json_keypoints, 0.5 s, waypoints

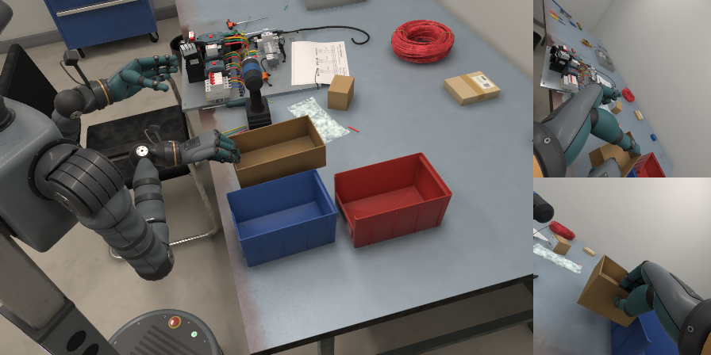R 431 -162 160, 47 -45 -76, 55 -53 65, 5, tips 15 32 124, 21 52 125, 4 51 125, -12 55 121, -28 61 109. L 421 -31 378, 51 -85 -12, -86 -51 3, 96, tips 15 12 123, 21 -106 124, 4 -106 125, -13 -107 122, -28 -104 102. Camera -152 -715 906, 54 42 -73, 52 -85 -11
{"right": {"points": [375.0, -108.0, 251.5, 424.5, -155.1, 152.1, 438.0, -168.2, 168.0], "thumb": [15.1, 32.3, 124.2], "index": [21.3, 52.5, 125.3], "middle": [4.0, 51.3, 124.7], "ring": [-12.2, 55.4, 120.9], "little": [-27.8, 60.6, 109.5]}, "left": {"points": [360.2, 71.2, 392.1, 371.1, -61.1, 379.6, 470.7, -1.7, 376.3], "thumb": [15.0, 12.0, 123.1], "index": [21.1, -105.6, 124.2], "middle": [4.0, -106.2, 125.3], "ring": [-12.6, -106.9, 121.5], "little": [-28.1, -104.4, 102.2]}}

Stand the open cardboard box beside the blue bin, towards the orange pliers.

{"right": {"points": [351.1, -88.2, 169.3, 400.6, -137.8, 71.3, 411.3, -148.6, 84.3], "thumb": [15.9, 42.2, 121.3], "index": [20.7, 47.0, 123.3], "middle": [4.1, 50.0, 124.1], "ring": [-12.1, 54.4, 121.4], "little": [-26.8, 59.6, 109.5]}, "left": {"points": [360.1, 71.0, 392.0, 370.9, -61.2, 379.6, 470.5, -1.9, 376.4]}}
